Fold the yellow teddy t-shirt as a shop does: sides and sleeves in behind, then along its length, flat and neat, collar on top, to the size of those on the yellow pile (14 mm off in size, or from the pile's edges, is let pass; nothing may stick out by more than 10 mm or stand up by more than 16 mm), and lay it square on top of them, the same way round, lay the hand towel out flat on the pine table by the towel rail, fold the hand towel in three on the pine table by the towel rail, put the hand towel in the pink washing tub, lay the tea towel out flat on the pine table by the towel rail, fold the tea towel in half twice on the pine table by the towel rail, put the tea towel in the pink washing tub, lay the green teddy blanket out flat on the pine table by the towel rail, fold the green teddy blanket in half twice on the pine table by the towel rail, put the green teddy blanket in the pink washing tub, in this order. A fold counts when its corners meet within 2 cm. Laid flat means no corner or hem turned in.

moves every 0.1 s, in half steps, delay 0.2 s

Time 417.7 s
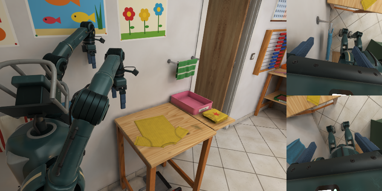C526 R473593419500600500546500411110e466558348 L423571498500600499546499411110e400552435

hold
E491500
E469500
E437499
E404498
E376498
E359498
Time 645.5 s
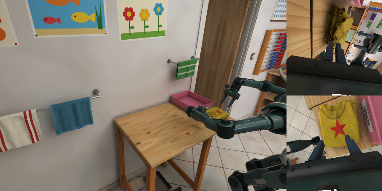C526 R672661542455587478457500590059e767632572 L631676521577547544540412524008e614637428

R476508493503498495480
R453514485505496491460
R441516481506496490500
R443516482506496490460
R443516482506496490461
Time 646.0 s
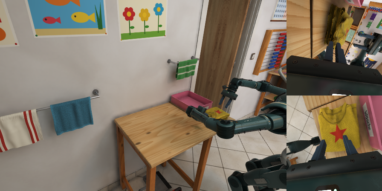C526 R663664539460589479455500589039e757631568 L631676521577547544540412524008e614637428

R445518483506496490500
R456526488504498493500
R469532493
R485536498
R496534500
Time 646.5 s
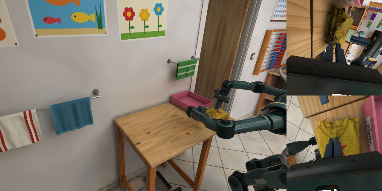C526 R651669536468593482452501588000e743630560 L631676521577547544540412524008e614637428

R500532500
R502530501500500500509e502510501
R502520501e503502502
hold
R500500500500500500497
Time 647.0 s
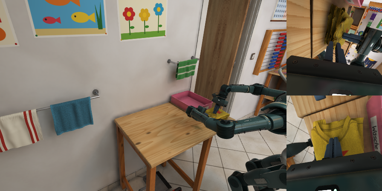C526 R650678536468593482452500588005e742634559 L631676521577547544540412524008e614637428

hold
R498500499500500500506
hold
hold
hold
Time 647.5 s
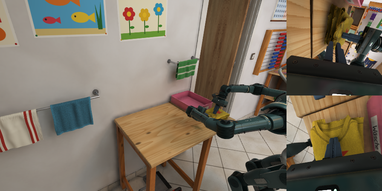C526 R650678536467593482452500588000e742634559 L631676521577547544540412524008e614637428

hold
hold
hold
R500500500500500500497
hold
hold
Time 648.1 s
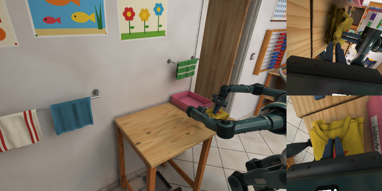C526 R650678536467593482453500588007e742634559 L631676521577547544540412524008e614637428

R500500500500500500509
hold
hold
R500500500500500500506
hold
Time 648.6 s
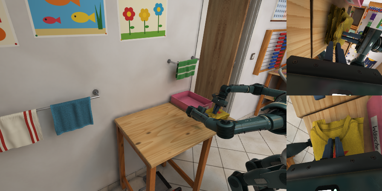C526 R650678536467593482453500588008e742634559 L631676521577547544540412524008e614637428

R500502500
R500508500
R502512501
R502510501
hold
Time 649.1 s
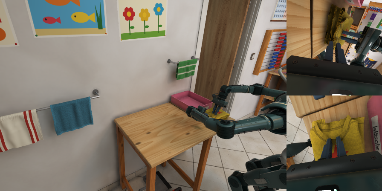C526 R650679536467593482452500588014e742634559 L631676521577547544540412524008e614637428

hold
R500470500
R493442503499500502500
R467450513497500510500
R440480527491500515500
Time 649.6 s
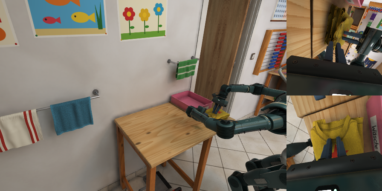C526 R650675536467593482453500588014e742634559 L631676521577547544540412524008e614637428

R424494533489500519500
R428498531490500520500
R456516518493500515500
R484538507
R499550502
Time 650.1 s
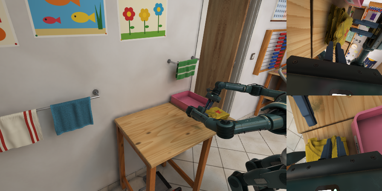C526 R635671543455586475452500588014e735633553 L631676521577547544540412524008e614637428

R500548500
R500530500
hold
hold
hold
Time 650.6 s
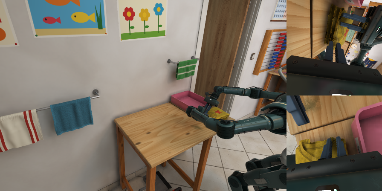C526 R634680543453584475453500588014e735639552 L631676521576547544540412524008e614637428

hold
R502466501e498474503
R508430502501500498512e503454511
R536434498501502498500
R569464497501502498521
R587478499501502498500
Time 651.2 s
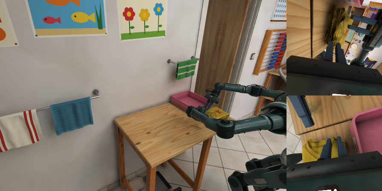C526 R635671543453585475453500588021e735635553 L631676521577547544540412524008e614637428

R590480498499502497514
R589482495500502496500
R588482497500502496514e573490537
R588480497500504496500
R584482497
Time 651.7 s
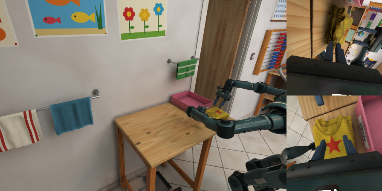C526 R658665542454586477455500589052e754634566 L631676521577547544540412524008e614637428

R553488497
hold
hold
hold
R525496508503508495500 L505488510491502511511
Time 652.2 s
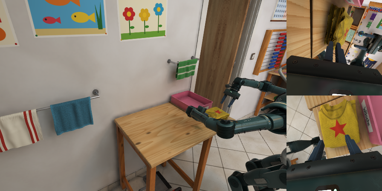C526 R671661542455586478456500590060e767632572 L631676521577547544540412524008e614637428

R551490517503518490500 L509474520485506521521
R562488521503520490500 L512468523482506526500
R562488521504520489500 L513470522480506525523
R560488520504520489500 L511470521480506525500
R560488520503520488500 L508468521482506526515
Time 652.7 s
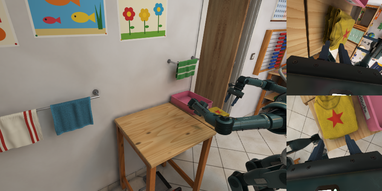C526 R682659545458590485467500594060e773630574 L632671525570562536554422531030e613634432

R561488518503520488500 L508468521482506526500
R561488518503520488500e543478502 L510470522482506526512
R559490519503520488500e541478501 L516480524480504525500
R556494520500520488500e538484499 L523490528480502525513e509466559
R551496519500520488500 L525496529478502524500
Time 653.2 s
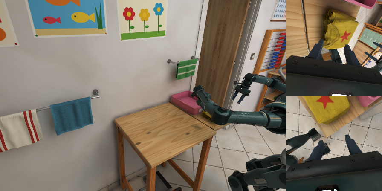C526 R698656550466594495486500599060e785625575 L635663531553582520572444540060e613627445

R552496518500520488500 L525494529478504524514
R552496518500522488500 L526494527480502525500
R554494519500522488500 L525492529480502525514
R554494519500522488500 L525492529480502525500
R552496518498520487500 L525494529479504527513
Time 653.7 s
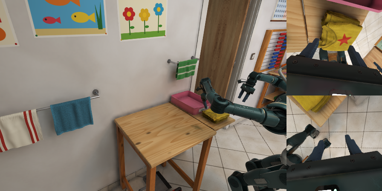C526 R713655555476597501506501600060e795622575 L641661538533594501583470547087e617619462

R552496518498520487500 L525492529479504527500
R549494516500520488500 L524492526481502524500
R532496510 L514496515487500513500
R511500502499504497500 L504498505
R500500500
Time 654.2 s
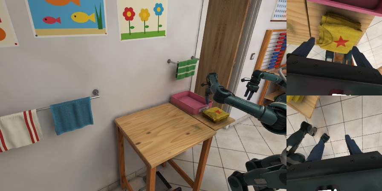C526 R726654560486599503524500597060e804621573 L648659546511598482588499548105e628612481

hold
L500502500502504501500
L497504498503516499500
L495508497505528496500
L496508495506534494500e494500494
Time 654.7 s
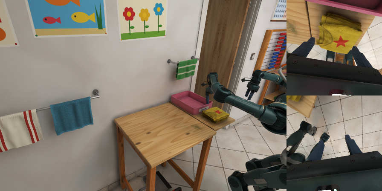C526 R727654560486599503525500597060e805620573 L648659546509598482589500546105e629612483

L496508495506536494500
L495508497505536496500
L493510496505536496500
L493508496505536496500
L494508494505536496500
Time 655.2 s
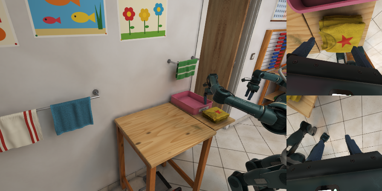C526 R727654560486599503525500597060e805620573 L646661545508598483599494515105e627613481

L496510495506536494500
L495510497506536494500
L495508497505536496500
L496508495505536496500
L496510495505534496500e494504491
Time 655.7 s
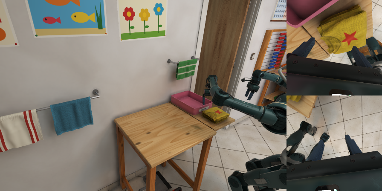C526 R727654560486599503525500597060e805620573 L645664544508599486598489481105e625615479

L495510497505534496500e495500492
L493508496503536495500
L494508494504536493500
L496508495506536494500
L496508495505536496503
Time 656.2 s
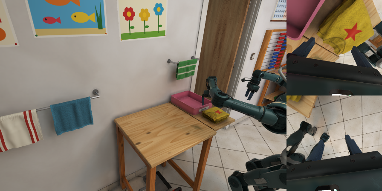C526 R727654560486599503525500597060e805620573 L643666542508599487585486449105e624617477

L495508497505534496500
L495508497505532496500
L497506498504520498500
hold
hold
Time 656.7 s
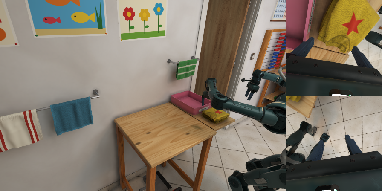C526 R727654560486599503525500597060e805620573 L642668541509599489564486425108e622619475

L500500500500500500500
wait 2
L501518498
L501536498
L501546498
L501544498e498514499
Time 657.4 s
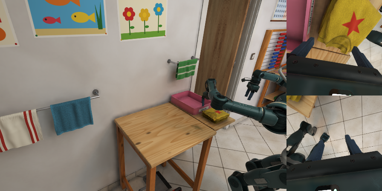C526 R727654560486599503525500597060e805620573 L642671541509599489564486424108e622620474

L501546498e498514499
L500540500e500512500
Re500500500 L500526500e501510498
hold
hold
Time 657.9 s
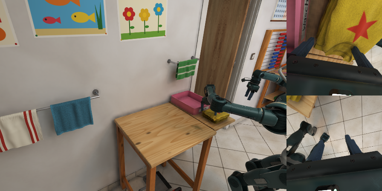C526 R727654560487599503525500597060e805620573 L642683541509599489564486424108e622625474

hold
hold
L501500498500500500497
L502500497500500500494
L502500497
L502500497500500500496
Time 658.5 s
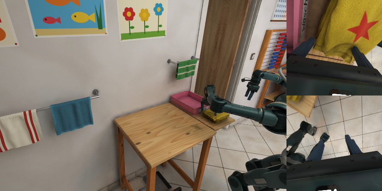C526 R727654560486599503525500597060e805620573 L642683541509599489564486424106e622625474

hold
L504500498500500500497
hold
L502502497500500500496
L502502497
